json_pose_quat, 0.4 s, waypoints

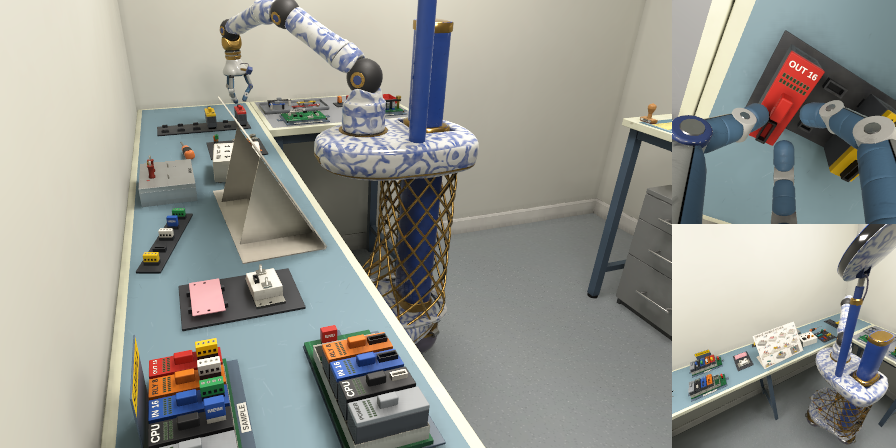R 394 -496 109, -4 0 -100, 100 -1 -4, 29, tips 0 -22 147, 20 11 147, -19 11 147. Base. Camera 645 1538 578, -27 -85 -45, -95 30 0
{"arm": {"position": [0.394, -0.496, 0.109], "rotation": [0.012, -0.710, -0.704, 0.013], "gripper": 0.029, "thumb": [0.000, -0.022, 0.147], "index": [0.020, 0.011, 0.147], "middle": [-0.019, 0.011, 0.147]}, "base": [0.000, 0.000, 0.000]}

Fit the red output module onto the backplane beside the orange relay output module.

{"arm": {"position": [0.395, -0.496, 0.081], "rotation": [0.014, -0.707, -0.707, 0.009]}}
